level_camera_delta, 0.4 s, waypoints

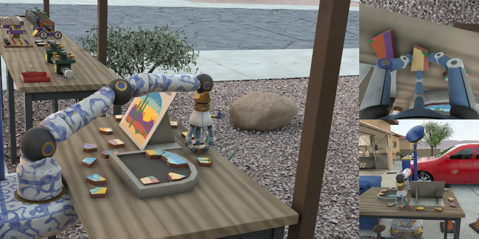R 115 683 1847, 0 100 0, 8 0 -100, 34, tips 0 -23 146, 24 14 146, -22 13 146. Base. Camera 709, 2 30 95, 100 -6 0

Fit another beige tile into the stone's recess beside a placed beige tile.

R492452482499493500485t500517492i479487489m520488489 B500500500
